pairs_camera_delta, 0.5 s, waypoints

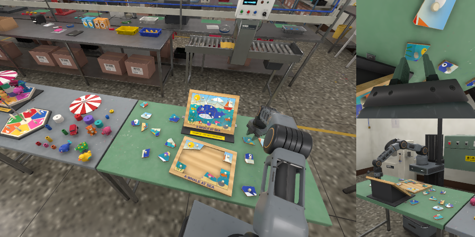R 444 102 876, 0 68 73, 40 67 -62, 34. Base. Camera 776, 0 -68 -74

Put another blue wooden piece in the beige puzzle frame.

position x=+3 y=+24 z=+28 grip=-14 | base forward=+0 left=+0 turn_left=+0.0
